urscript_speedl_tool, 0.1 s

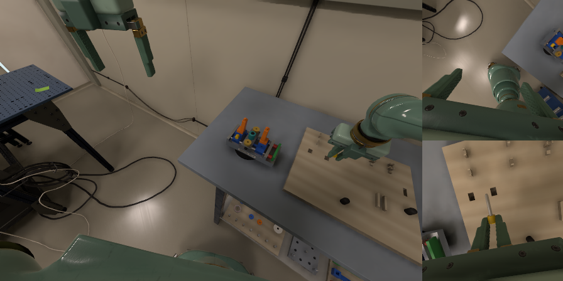R 400 414 267, 12 98 17, 83 0 -55, 12. L -186 156 323, 0 100 0, 98 0 -19, 110. Base. Camera 514, 0 78 62, 100 0 0

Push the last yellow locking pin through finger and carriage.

speedl(in_tool([-0.123, -0.188, -0.039, 0.00, 0.00, 0.00]), a=5) # right
rq_move(254) # right
speedl(in_tool([0.000, 0.000, 0.000, 0.00, 0.00, 0.00]), a=5) # left
rq_move(0) # left
set_base([0.000, 0.000, 0.00])
